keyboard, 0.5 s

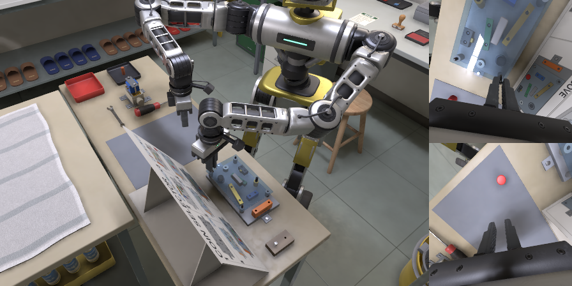R -99 708 774, 0 100 0, 19 0 -98, 18. L -10 740 610, 0 100 0, -66 0 -75, 8. Base. Camera 803, 0 73 69, 100 0 0

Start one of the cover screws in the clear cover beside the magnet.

L> d1 s2 x8
